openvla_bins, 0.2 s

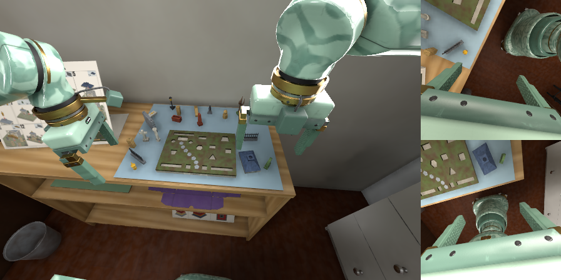R 121 11 322, 0 67 74, 99 9 -8, 110. L -248 43 371, 9 71 70, 18 67 -72, 110. Base. Camera 1283, 0 -67 -74

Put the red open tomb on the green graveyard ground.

128 128 128 128 128 128 255 138 128 128 136 139 153 255 128 128 128
